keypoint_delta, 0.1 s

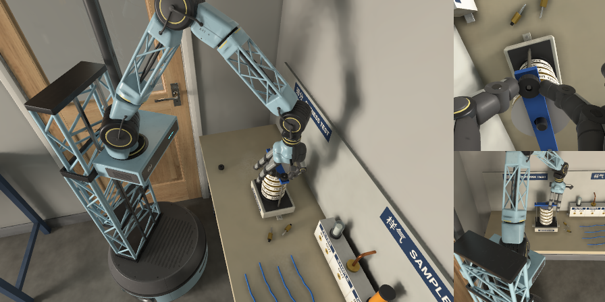R 203 827 686, 0 100 0, -100 0 10, 22, tips 0 -24 176, 30 95 176, 0 21 178, -30 108 170. Base. Camera 1093, -1 71 70, 100 2 0

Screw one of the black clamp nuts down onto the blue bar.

R499499500487499502513499499i500500500r500501499 B500500500
